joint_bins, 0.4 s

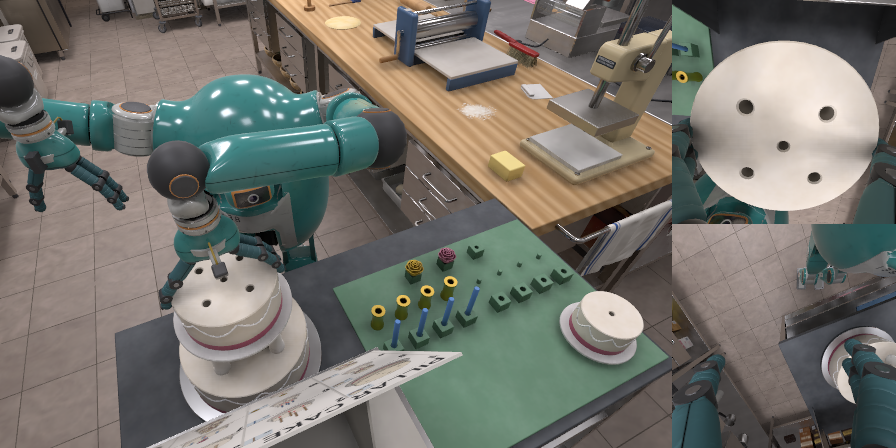R joints 108 96 -56 127 131 -107 -26, 261 -278 297, 0 0 -100, 0 100 0, 126, tips 0 -75 146, 12 74 147, -12 74 147. L joints 116 36 -74 78 -68 100 0, 448 5 256, -1 2 -100, 35 -94 -2, 126, tips 0 92 134, 12 -91 135, -12 -91 135. Torso joints 486. Base. Camera 854 168 786, -71 4 -71, 8 100 -2

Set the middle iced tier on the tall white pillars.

128 128 128 128 128 128 128 255 128 128 128 128 128 128 128 128 128 124 128 126 132 125 124 131 254 128 128 128 128 128 128 128 128 128 128 128 128 128
